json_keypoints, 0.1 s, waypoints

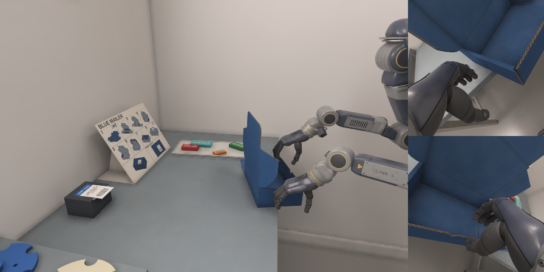R 416 -167 910, 11 0 -99, 99 4 11, 43, tips 15 19 124, 21 77 125, 4 78 125, -12 78 122, -27 81 109. L 393 63 850, 1 0 -100, -98 21 -1, 73, tips 15 -6 124, 21 -92 125, 4 -95 125, -12 -92 121, -27 -96 106. Base. Camera 482 865 1388, 25 -90 -35, -97 -26 -3
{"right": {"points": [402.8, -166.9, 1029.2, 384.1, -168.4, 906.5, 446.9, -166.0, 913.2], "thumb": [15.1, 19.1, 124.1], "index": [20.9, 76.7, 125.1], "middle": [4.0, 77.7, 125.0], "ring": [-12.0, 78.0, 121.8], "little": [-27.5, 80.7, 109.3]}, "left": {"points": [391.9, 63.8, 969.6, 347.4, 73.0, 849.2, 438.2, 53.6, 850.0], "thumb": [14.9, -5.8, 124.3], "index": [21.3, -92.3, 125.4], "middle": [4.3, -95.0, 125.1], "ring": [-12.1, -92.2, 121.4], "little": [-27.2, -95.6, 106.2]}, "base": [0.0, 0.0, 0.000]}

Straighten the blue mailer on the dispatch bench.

{"right": {"points": [405.1, -175.0, 1029.4, 382.6, -177.9, 907.1, 447.7, -172.0, 912.6], "thumb": [15.1, 16.2, 124.1], "index": [21.0, 77.7, 126.0], "middle": [4.0, 77.4, 125.1], "ring": [-12.1, 77.8, 121.8], "little": [-27.6, 80.7, 109.4]}, "left": {"points": [368.2, 54.6, 993.8, 331.8, 63.9, 873.9, 404.5, 45.2, 873.8], "thumb": [14.9, -12.9, 124.4], "index": [21.3, -79.8, 125.4], "middle": [4.3, -82.4, 125.1], "ring": [-12.1, -80.0, 121.4], "little": [-27.2, -82.8, 109.1]}, "base": [0.5, 0.2, 0.001]}
